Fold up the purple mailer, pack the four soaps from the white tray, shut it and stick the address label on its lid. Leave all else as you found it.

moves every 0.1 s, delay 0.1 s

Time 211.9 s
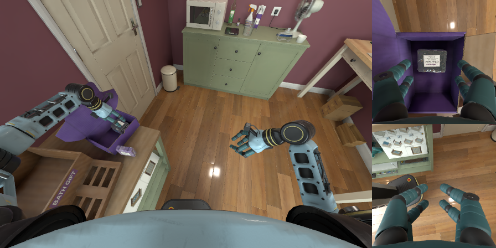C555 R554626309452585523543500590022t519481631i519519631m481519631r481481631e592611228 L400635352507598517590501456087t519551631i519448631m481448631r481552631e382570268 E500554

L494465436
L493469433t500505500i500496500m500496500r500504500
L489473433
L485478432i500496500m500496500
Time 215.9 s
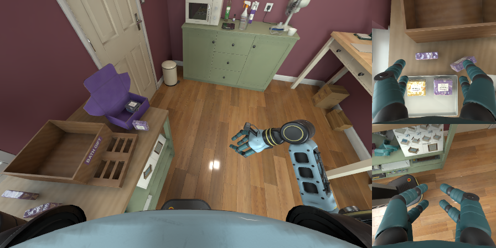C555 R554626310452585523543500590022t519481631i519519631m481519631r481481631e593611229 L324621256506594534598500482108t519562631i519438631m481438631r481562631e382543200 E500554

B443519495
B448517495
B455515495
B464512496
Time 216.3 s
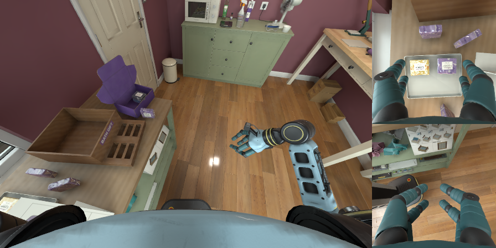C555 R555626310452585523543499590022t519481631i519519631m481519631r481481631e593611230 L324621256506594534598500482108t519562631i519438631m481438631r481562631e382543201 E500554

B474509497
B485505499
hold
hold
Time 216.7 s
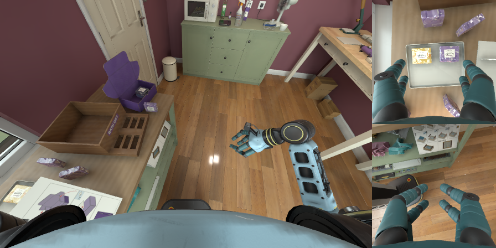C555 R555626311453585523543499590022t519481631i519519631m481519631r481481631e593611231 L324621256506594534598500482108t519562631i519438631m481438631r481562631e383543202 E500554

hold
hold
hold
L497509501499499501500t500497500i500502500m500502500r500498500
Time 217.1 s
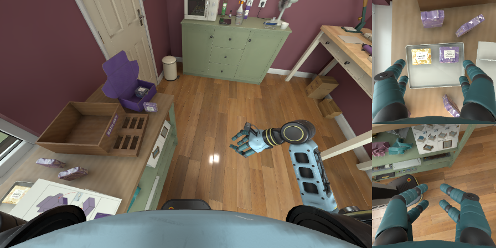C555 R554626310452585523543500590022t519481631i519519631m481519631r481481631e592611228 L324621255506594533598500482108t519562631i519438631m481438631r481562631e382543199 E500554

L494519507497499502500t500494500i500505500m500505500r500496500
L489533513495498504500
L486542517493498505500t500495500i500504500m500505500r500496500
L483547519493497506500t500496500i500504500m500504500r500496500
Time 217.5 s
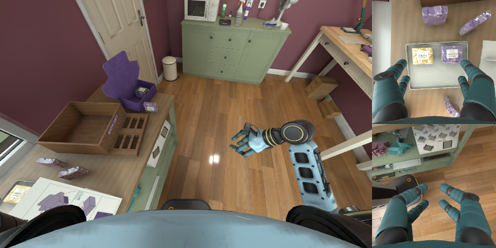C555 R554626310452585523543500590022t519481631i519519631m481519631r481481631e593611229 L322626258504595531599501484099t519557631i519442631m481442631r481559632e380545204 E500554

L483549519492497506500i500504500m500504500r500496500
L483550518493497506500i500501500m500501500r500499500
L485549517493497506500t500494501i500507501m500508501r500493501
L488545513494498505500t499500500i500501500m500501500r500499500
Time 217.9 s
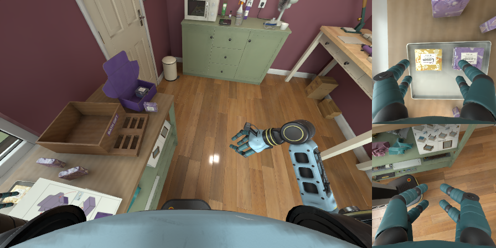C555 R554626310452585523543500590022t519481631i519519631m481519631r481481631e593611229 L317640263499597525599504486091t519553631i519446631m481446631r481555632e374551216 E500554

L492540509t500501500
L495532505
L497525502r500501499
L498515500
